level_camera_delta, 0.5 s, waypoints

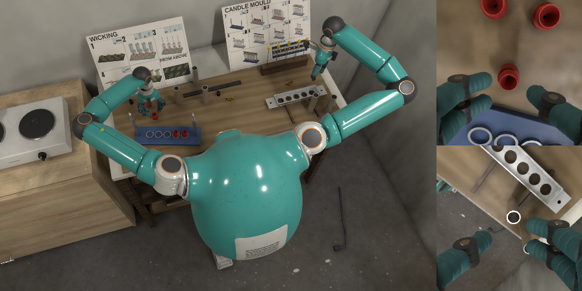R 366 1070 891, 0 100 1, 51 -1 86, 31, tips 0 -25 145, 12 23 147, -12 23 147. L -307 1262 853, 0 100 0, 97 0 24, 31, tips 0 25 145, 12 -24 146, -12 -24 146. Base. Camera 2193, -2 88 47, 100 2 0

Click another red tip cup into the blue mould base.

R500500500500500500501t500500500i500500500m500501500 L501526501500500500501t500500499i500500500m500500500 B500500500
